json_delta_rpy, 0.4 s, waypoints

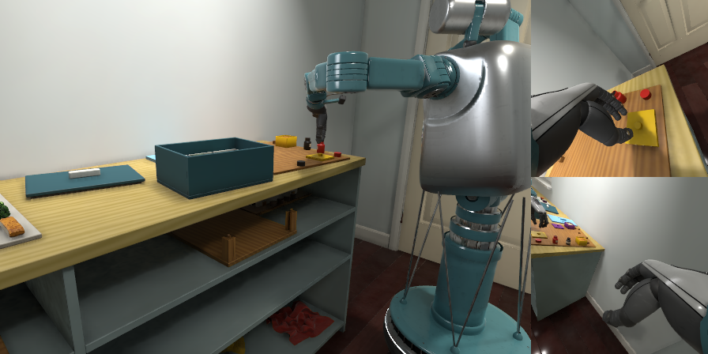R 499 -372 1042, -5 32 -95, 81 57 15, 48, tips 15 15 124, 21 78 126, 4 78 125. L 429 316 882, 1 -1 -100, -66 75 -1, 26, tips 15 -26 124, 24 -67 126, 7 -68 126. Base. Camera -435 1174 1068, 78 -56 -27, -58 -81 2

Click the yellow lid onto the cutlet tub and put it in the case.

{"right": {"position": {"x": -0.1, "y": 0.1, "z": 0.4}, "thumb": {"thumb_x": 0.3, "thumb_y": -0.6, "thumb_z": 0.0}, "index": {"index_x": 0.0, "index_y": 0.1, "index_z": 0.2}, "middle": {"middle_x": 0.0, "middle_y": 0.2, "middle_z": 0.0}}, "left": {"position": {"x": -1.7, "y": -7.9, "z": -41.8}, "rotation": {"roll": -0.1, "pitch": -0.2, "yaw": 0.8}, "thumb": {"thumb_x": 0.2, "thumb_y": -0.4, "thumb_z": 0.0}, "index": {"index_x": 0.0, "index_y": -0.1, "index_z": 0.0}, "middle": {"middle_x": 0.0, "middle_y": 0.4, "middle_z": 0.0}}}
